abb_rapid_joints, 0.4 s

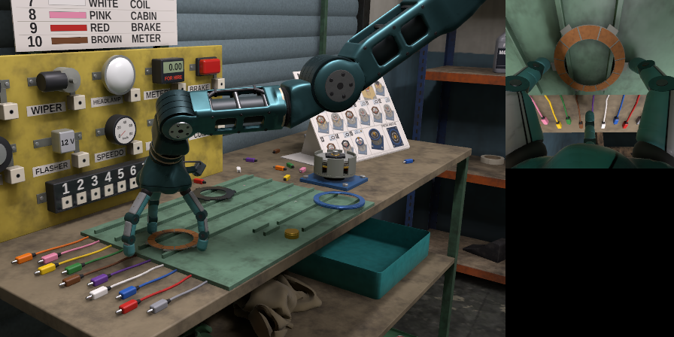R joints -51 48 39 -37 -79 -92, 480 403 29, 0 10 -100, -86 50 5, 130, tips 0 -74 153, 63 37 153, -64 37 153. Torso joints 728. Base. Camera -205 1055 414, 57 -78 -26, -80 -60 1
MoveAbsJ [-50.7,47.8,39.5,-36.6,-78.7,-92.5], vmax, fine, tool0;
g_MoveTo 130.5;
Set_thumb [0.0,-73.8,152.8];
Set_index [63.5,36.7,152.8];
Set_middle [-63.7,36.8,152.6];
Set_torso [728.1];
Set_base [0.0,0.0,0.0];

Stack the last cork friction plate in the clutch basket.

MoveAbsJ [-50.7,48.3,37.8,-36.8,-77.7,-91.7], vmax, fine, tool0;
g_MoveTo 111.6;
Set_thumb [0.0,-68.8,152.8];
Set_index [57.6,32.7,153.7];
Set_middle [-63.7,37.3,152.5];
